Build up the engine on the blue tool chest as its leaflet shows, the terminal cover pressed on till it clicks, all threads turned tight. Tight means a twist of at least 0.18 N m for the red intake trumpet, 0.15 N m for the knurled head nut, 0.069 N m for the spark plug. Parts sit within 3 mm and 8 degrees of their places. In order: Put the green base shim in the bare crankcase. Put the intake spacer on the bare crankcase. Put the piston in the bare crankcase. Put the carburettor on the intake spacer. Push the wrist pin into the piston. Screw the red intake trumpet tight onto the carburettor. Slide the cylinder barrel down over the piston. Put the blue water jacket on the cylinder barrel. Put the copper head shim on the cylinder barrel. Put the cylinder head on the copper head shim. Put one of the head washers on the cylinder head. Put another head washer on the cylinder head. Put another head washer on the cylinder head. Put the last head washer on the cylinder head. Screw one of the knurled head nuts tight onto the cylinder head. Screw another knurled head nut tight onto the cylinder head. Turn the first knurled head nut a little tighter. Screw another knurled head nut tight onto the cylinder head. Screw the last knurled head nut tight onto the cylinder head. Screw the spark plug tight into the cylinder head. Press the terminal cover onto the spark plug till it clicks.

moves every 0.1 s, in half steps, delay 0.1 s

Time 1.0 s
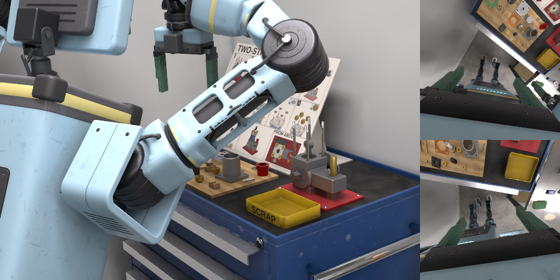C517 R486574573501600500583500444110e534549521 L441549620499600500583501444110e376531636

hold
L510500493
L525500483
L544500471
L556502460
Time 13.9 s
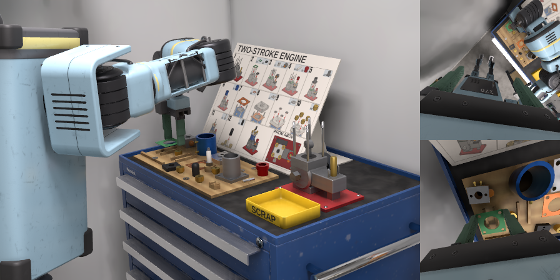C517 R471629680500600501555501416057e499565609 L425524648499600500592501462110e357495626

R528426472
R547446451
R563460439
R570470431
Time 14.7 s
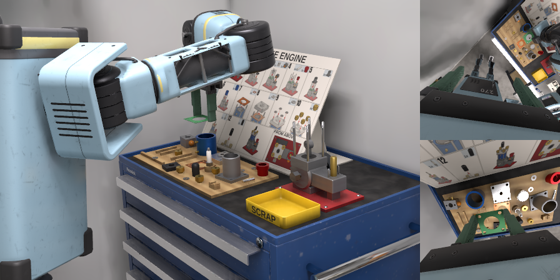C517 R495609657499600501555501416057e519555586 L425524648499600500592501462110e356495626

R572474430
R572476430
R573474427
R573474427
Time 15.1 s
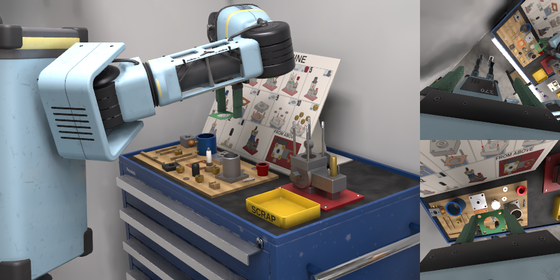C517 R511604642499600501555501417057e527553569 L425524648499600500592501462110e356495626

R573474427
R571476428497500499500
R572474430
R572474430
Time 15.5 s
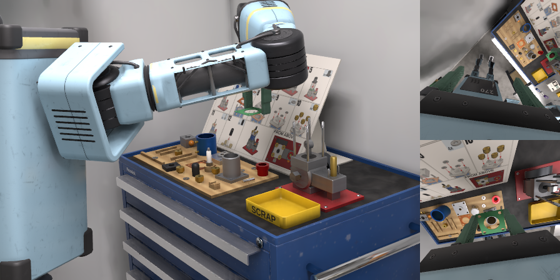C517 R526598626499600501555501417057e530555552 L425524647499600500592501462110e356495626

R574478429e500502435
R574478429
R571478428
R567482433
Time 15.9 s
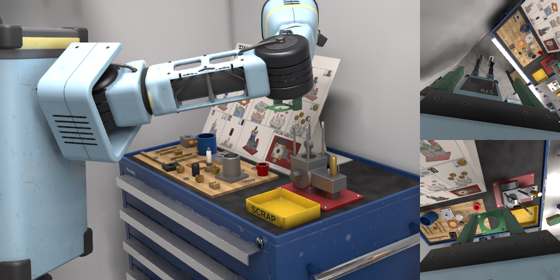C517 R542593610499600501555501417057e531556538 L425524647499600500592501462110e356495626

R553488446
R541494461
R526504476499500498500
R515514486
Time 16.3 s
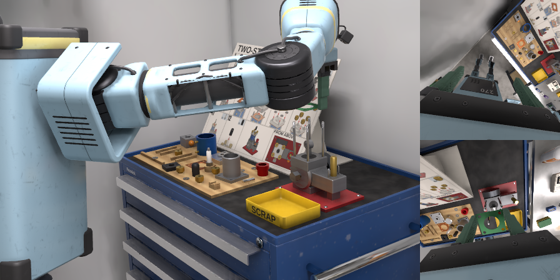C517 R553591600499600500555501417057e530559530 L425524647499600500592501462110e356495626

R505520493
R501522497
R500516500
hold
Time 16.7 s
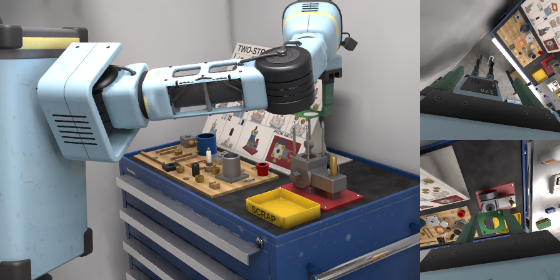C517 R554595598500600500555500417057e530560528 L425524648499600500592501462110e356495626

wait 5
R500502500
R498506501
R496508500
R494508501
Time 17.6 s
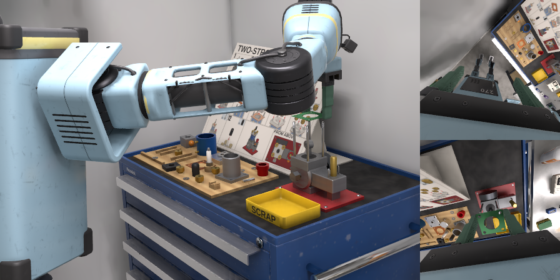C517 R554596598500600500555500417057e530560528 L425524648499600500592501462110e357495626

R496508500
R497508499
R500508500
R500508500
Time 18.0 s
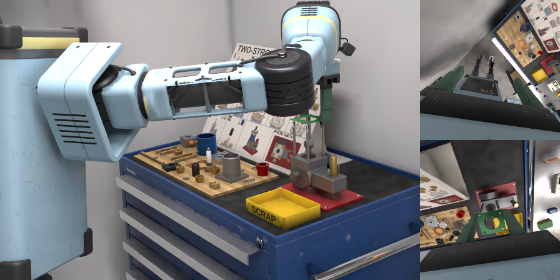C517 R553598598500600500555500417057e530561527 L425524648499600500592501462110e357495626

R500508500
R500506500
R500506500
R500508500
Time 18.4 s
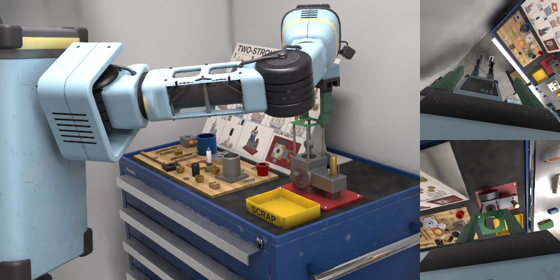C517 R553599598500600500555500417057e530561527 L425524648499600500592501462110e357495626

R500510500
R500510500
R500508500
R497506499
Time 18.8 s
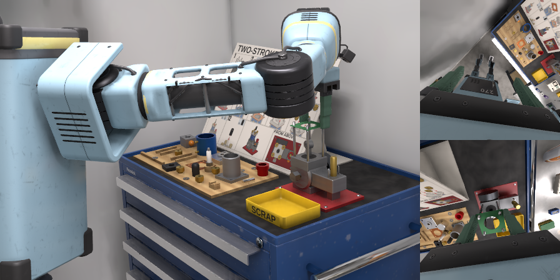C517 R553601598500600500555500417057e530562527 L425524648499600500592501462110e357495626

R497504499
R503502501
R505502502
R504500503
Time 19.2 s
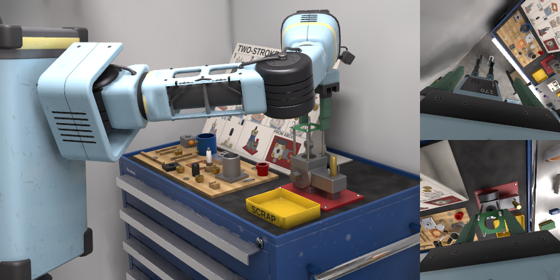C517 R553602598500600500555500416057e530562527 L425524648499600500592501462110e357495626

R499500503
R496500500
R496500497
R498500496
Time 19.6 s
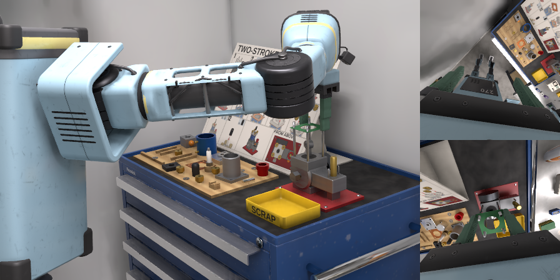C517 R553602598500600500555500417057e530562527 L426524648499600500592501462110e357495626

R501500497
R504500500
hold
hold
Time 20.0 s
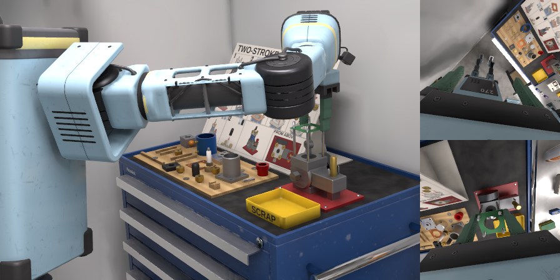C517 R553602598500600500555500417057e530562526 L425524648499600500592501462110e357495626

R498504501
R498506501
R500506500
hold
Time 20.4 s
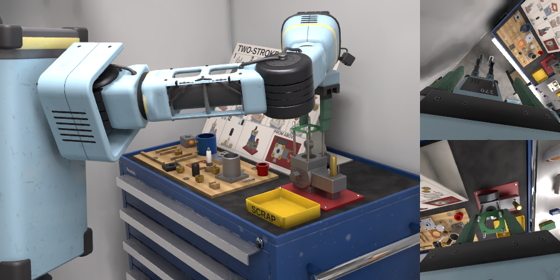C517 R553603598500600500555500416057e530562527 L425524648499600500592501462110e357495626

R500502500
hold
hold
R500518500
R500536500
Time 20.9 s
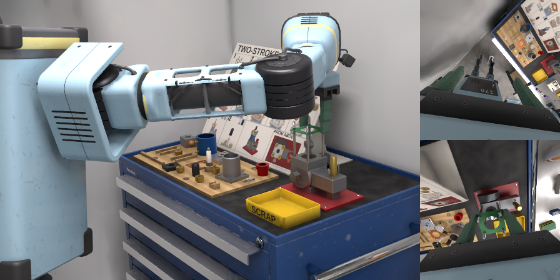C517 R553604598500600500555500416057e530562526 L425524648499600500592501462110e357495626

R499546498
R500548500
R500542500
R500532500
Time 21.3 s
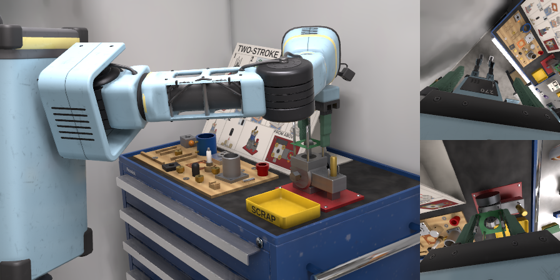C517 R553613598500600500555500416057e530564526 L426524648499600500592501462110e357495626

R500522500
R500514500
R500508500
hold
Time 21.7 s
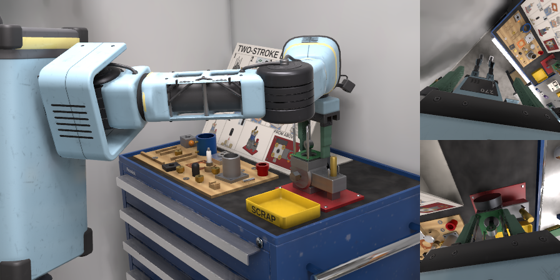C517 R553618598500600500555500416057e530565525 L425524648499600500592501462110e357495626

hold
R500502500500500500510
R500502500500500500508
hold
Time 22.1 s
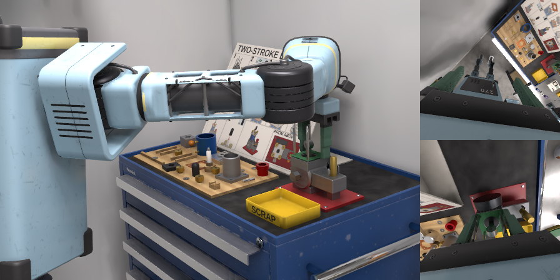C517 R553618598500600500555500416064e530565525 L425524648499600500592501462110e357495626

hold
hold
hold
R500480500
R500458500
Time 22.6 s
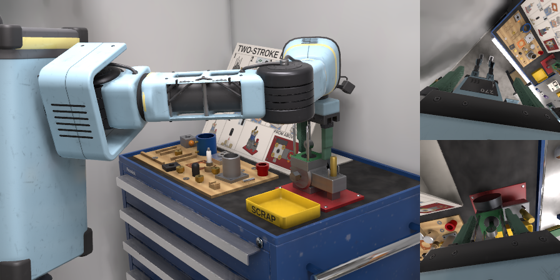C517 R553618598500600500555500416065e530565525 L425524648499600500592501462110e357495626

R500432500
R498414501500502500500
R492410506500504500500
R483422511500510500500e504476521
